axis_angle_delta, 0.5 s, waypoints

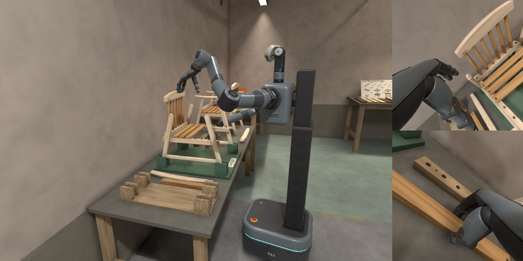R 674 -381 11, 1 0 -100, 99 10 1, 33, tips 17 20 124, 26 70 125, 6 70 124, -15 70 121. L 530 294 549, 0 0 -100, -100 0 0, 96, tips 17 13 122, 29 -106 123, 6 -107 125, -18 -107 121. Base. Camera -181 1557 703, 45 -85 -27, -89 -46 -4

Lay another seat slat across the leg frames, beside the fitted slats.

right position: 0.0 0.2 4.4; gripper: 1.6; thumb: 0.1 1.6 -0.3; index: -0.1 -1.0 -0.2; middle: 0.0 -0.6 -0.1; ring: 0.0 -0.3 -0.1
base: 0.0 0.0 0.0
